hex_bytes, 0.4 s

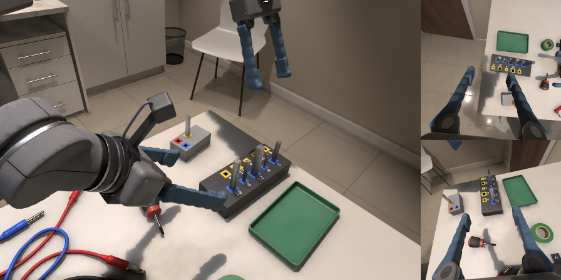R -4 347 318, 58 64 50, 66 0 -75, 105. L 142 269 540, 31 88 -35, -74 0 -67, 80. Camera 465, 5 64 77, 100 -7 0

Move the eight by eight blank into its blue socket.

8058057F980080080027C8008008008008008005A1
